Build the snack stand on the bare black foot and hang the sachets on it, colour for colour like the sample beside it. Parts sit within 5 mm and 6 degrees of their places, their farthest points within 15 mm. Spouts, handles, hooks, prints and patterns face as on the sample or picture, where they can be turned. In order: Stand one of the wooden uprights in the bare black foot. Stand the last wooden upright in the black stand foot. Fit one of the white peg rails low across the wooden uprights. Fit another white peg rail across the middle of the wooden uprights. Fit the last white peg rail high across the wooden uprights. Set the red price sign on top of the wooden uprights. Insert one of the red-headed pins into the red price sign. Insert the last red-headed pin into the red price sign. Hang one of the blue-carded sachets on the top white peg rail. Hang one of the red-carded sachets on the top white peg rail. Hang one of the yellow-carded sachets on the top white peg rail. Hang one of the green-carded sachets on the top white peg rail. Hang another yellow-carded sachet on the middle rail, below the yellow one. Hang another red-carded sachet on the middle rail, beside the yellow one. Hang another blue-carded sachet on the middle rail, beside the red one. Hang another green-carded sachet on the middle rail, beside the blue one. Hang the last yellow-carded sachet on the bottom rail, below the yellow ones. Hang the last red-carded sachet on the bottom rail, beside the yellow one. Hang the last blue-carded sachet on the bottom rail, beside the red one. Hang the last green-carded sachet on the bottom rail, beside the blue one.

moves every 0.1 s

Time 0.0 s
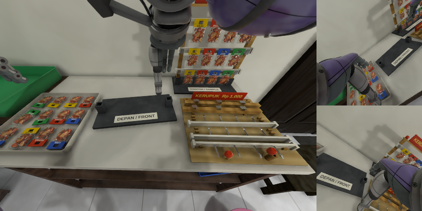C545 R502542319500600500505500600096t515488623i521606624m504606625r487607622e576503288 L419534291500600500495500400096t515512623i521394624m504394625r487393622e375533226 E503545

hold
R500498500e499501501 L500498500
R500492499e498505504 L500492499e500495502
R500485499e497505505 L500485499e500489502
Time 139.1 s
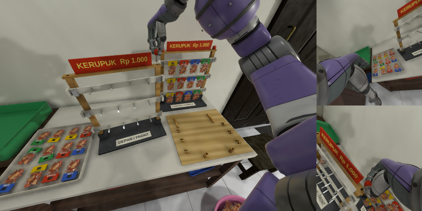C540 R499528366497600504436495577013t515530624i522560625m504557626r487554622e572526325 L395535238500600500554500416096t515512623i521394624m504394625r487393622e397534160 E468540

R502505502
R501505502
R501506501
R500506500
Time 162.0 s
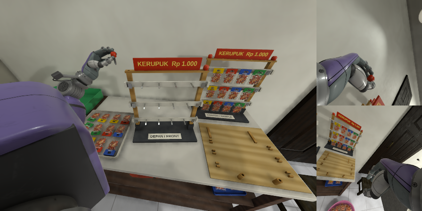C538 R623527231503600505556494583030t515524624i521569625m503569625r488570621e599529153 L453528368596473501515548414017t515472624i524439625m506440625r490457556e420595287 E542538

B508481517
B506485513
B505489509
B503493506
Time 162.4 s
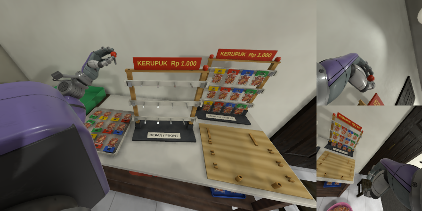C538 R623527231503600505556494583030t515524624i521569625m503569625r488570621e600529153 L453528368596473501515548414017t515472624i524439625m506440625r490457556e420595286 E542538

hold
hold
hold
hold
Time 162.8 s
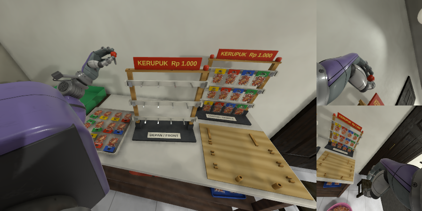C538 R623527231503600505556494583030t515524624i521569625m503569625r488570621e601529153 L453528368596472501515548414017t515472624i524439625m506440625r490457556e421595286 E542538

hold
hold
hold
R494500509500497500500 L506501500500503500500
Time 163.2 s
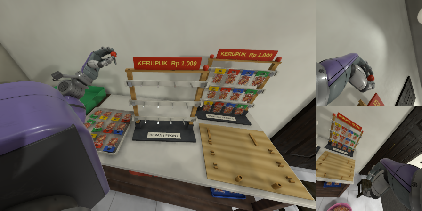C538 R622527231503600505556494583030t515524624i521569625m503569625r488570621e601529153 L453528368596472501514548413017t515472624i524439625m506440625r490457556e421595286 E542538

R487500521500494500500 L513502501500506500500
R480500534499491500500 L516503502500507500500
R474500542499489500500 L517503502500507500500
R470500547499487500500 L518503501500507500500
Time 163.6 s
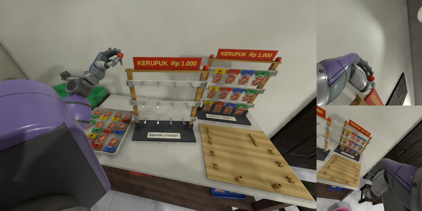C538 R613527246503600504543495590030t515524624i521569625m503569625r488570621e606529164 L460529368596472491505548413017t515472624i524439625m506440625r490457556e423595289 E542538

R470500548499486500500 L517502501500507501500
R470500548500486500500e512495546 L515502501500507501500
R470500548500486500500e508493546 L513502501500506500500
R469500548500486501500e505493548 L508502500
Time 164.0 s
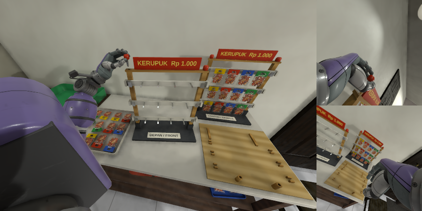C538 R599527267502600503524497597030t515524624i521569625m503569625r488570621e611527185 L466530368594473482497548412017t515472624i524439625m506440625r490457556e425594293 E542538

R469501548500486501500e502494548
R470500548500486500500
R470500549500486500500
R469500549500487500500 Lt500491498i499504499
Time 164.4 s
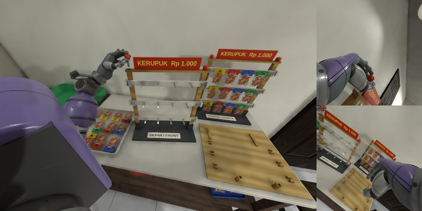C538 R586527288501600502503498600030t515524624i521569625m503569625r488570621e611525206 L466530368595473482497548412017t515472624i524439625m506440625r490457556e425594293 E542538

R469500549500487500500
R470500548500486500500
R470500548500486500500
R470500548500486500500
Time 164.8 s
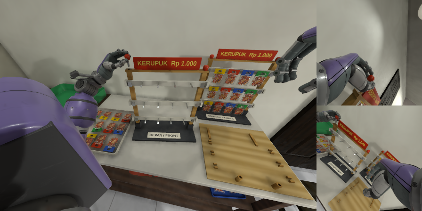C538 R572527308500600501483499598030t515524624i521569625m503569625r488570621e604523227 L466530368595473482497548412017t515472624i524438625m506440625r490457556e425594293 E542538

R470500547500487500500e475491542 Le500500500
R470500547500487500500e471490540
R469500548500486500500
R470500547500487500500
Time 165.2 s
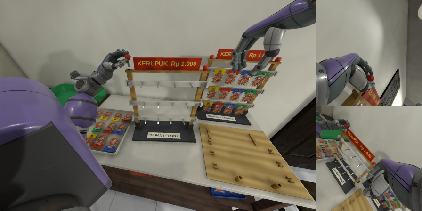C538 R559527328500600500463500593030t515524624i521569625m503569625r488570621e591519245 L466530368595473482497548412017t515472624i524438625m506440625r490457556e425594293 E542538

R473501544500488500500
R478500535500490500500e462487526
R486500522501494500500e476486513
R494499511
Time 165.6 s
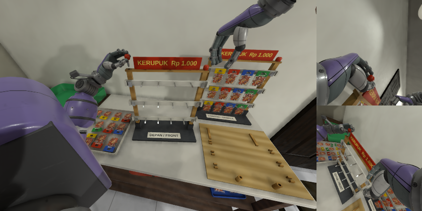C538 R551527341500600500452500588030t515524624i521569625m503569625r488570621e575513257 L466530368595473482497548412017t515472624i524438625m506440625r490457556e425594292 E542538

hold
R501500500 L500500500
R501499500500500500500
hold
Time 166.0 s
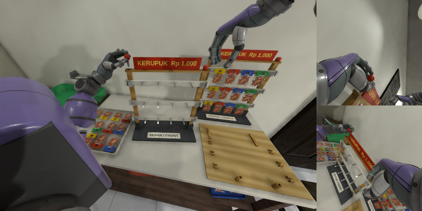C538 R551527342500600500452500588030t515524624i521569625m503569625r488570621e574513257 L466530368595473482497548412017t515472624i524438625m506440625r490457556e425594293 E542538

hold
hold
L500502500
L499505500
L499506500
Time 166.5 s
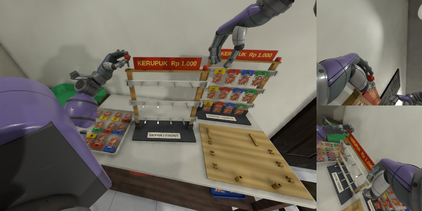C538 R551527342500600500452500588030t515524624i521569625m503569625r488570621e574513257 L466531368595473482497548412017t515472624i524438625m506440625r490457556e425595292 E542538

L500506500
L500505500
L500505500
L500506499
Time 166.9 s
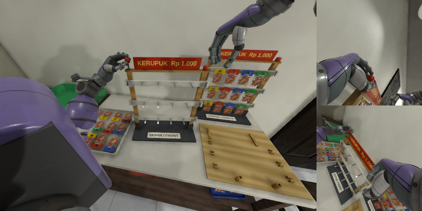C538 R551527342500600500452500588030t515524624i521569625m503569625r488570621e574513257 L466533368595473482497548412017t515472624i524438625m506440625r490457556e426595292 E542538

L500506500
L500506500
L500505500
L500503500
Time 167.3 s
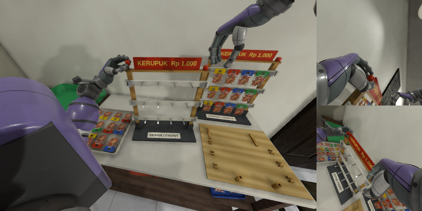C538 R551527342500600500452500588030t515524624i521569625m503569625r488570621e574513257 L466536368595473482497548412017t515472624i524438625m506440625r490457556e427596291 E542538

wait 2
Lt500496499i499502499m500502499
Lt501500500i500501500m500501500
Lt500501500i500499500m500499500
Lt500502500i500498500m500498500
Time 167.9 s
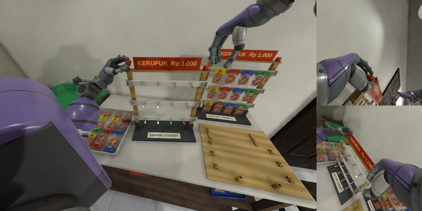C538 R551527342500600500452500588030t515524624i521569625m503569625r488570621e574513257 L466536368595473482497548412020t515473624i524437626m506439626r490457556e427597291 E542538

Lt500502500i500497500m500497500
Lt500503500i500497500m500497500
Lt500504500i500494500m500492500r500501504
Lt500502500r500502506
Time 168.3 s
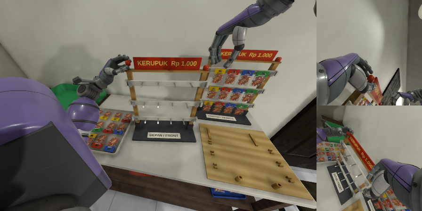C538 R551527342500600500452500588030t515524624i521569625m503569625r488570621e574513257 L466536368595473482497548412029t515477624i524432625m506433626r490458558e427596291 E542538

Lr500502508
hold
L496499501r500501504
L487496503
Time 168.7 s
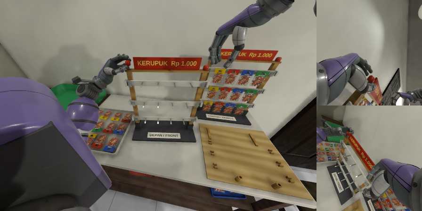C538 R551527342500600500452500588030t515524624i521569625m503569625r488570621e574513257 L465536368595473482497548412032t515477624i524430625m506430626r490460565e427596291 E542538

L480492504500500504500
L477490504501500511500r500500501
L481488502502499518500
L490487501503498526500
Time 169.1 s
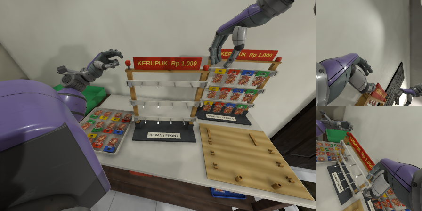C538 R551527342500600500452500588030t515524624i521569625m503569625r488570621e574513257 L456532369598492482488548413032t515477624i524430625m506430626r490460566e418588294 E542538

L499487499504498531500
L504489499504498532500
L506489500504498532500
L506490500504498531500
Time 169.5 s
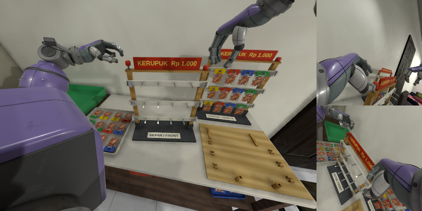C538 R551527342500600500452500588030t515524624i521569625m503569625r488570621e574513257 L458529369591538486469543415032t515477624i524430625m506430626r490460566e405570298 E542538

L506490499504498531500
L507490499504498532500
L508490499504498533500
L509490500504498533500
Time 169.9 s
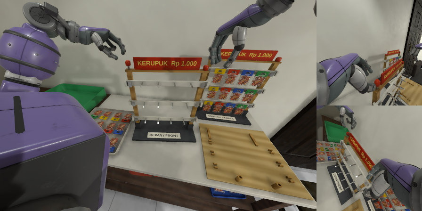C538 R551527342500600500452500588030t515524624i521569625m503569625r488570621e574513257 L460526369564577491454528416032t515477624i524430625m506430626r490460566e401552304 E542538

L510491500504498531500
L511491499504498531500
L513493497504498531500
L517494495504498530500
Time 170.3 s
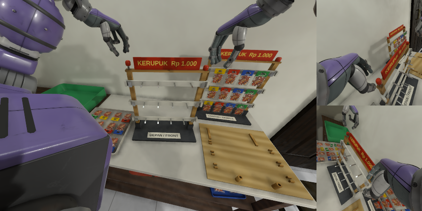C538 R551527342500600500452500588030t515524624i521569625m503569625r488570621e574513257 L463524369522597497448509415032t515477624i524430625m506430626r490460566e404535310 E542538

L518497495503498525500
L514499496502499517500
L509500497502500510500
L503500499501500504500
